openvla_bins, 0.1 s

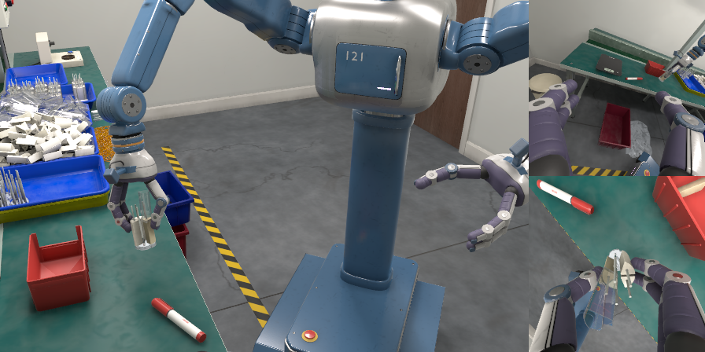R -242 92 1035, 11 96 26, -96 4 28, 35, tips 0 -26 145, 12 27 147, -12 27 146. L 288 52 808, -89 44 -12, -40 -64 65, 111, tips 0 65 146, 12 -63 147, -12 -63 147. Camera 668, 0 -88 -47

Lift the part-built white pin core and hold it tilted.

136 128 124 115 116 117 42 128 128 128 128 128 128 128 128 128 114 134 135 124 136 139 186 128 127 128 128 130 128 128 130 128
